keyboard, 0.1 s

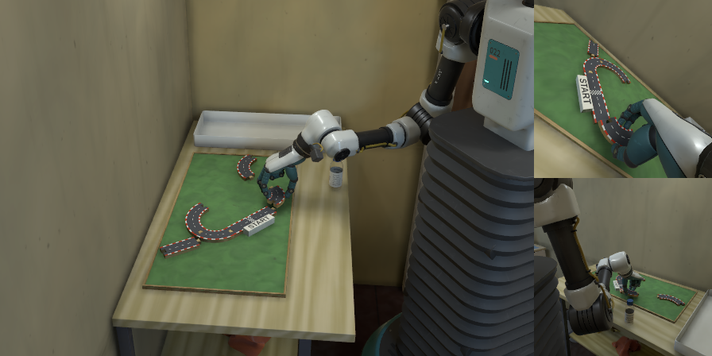R 36 907 1404, -3 100 0, -100 -3 2, 33, tips 15 24 124, 24 72 125, 6 72 125, -10 43 56, -22 42 51. Base. Camera 1636, 0 52 85, 100 -1 0

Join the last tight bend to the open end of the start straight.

> d1 f1 x15
